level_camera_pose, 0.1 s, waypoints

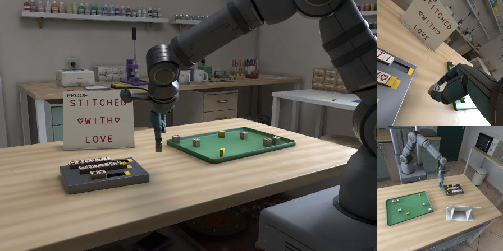R -68 235 849, 1 100 0, -5 0 100, 7, tips 13 25 104, 13 53 105, 6 38 53. Base. Camera 307, 0 22 97, 100 -1 0
R483559462501600500495500600007t500500500i500500500m500500500 B500500500

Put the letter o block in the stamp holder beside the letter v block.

R466560446500600499467501594000t501513496i502488496
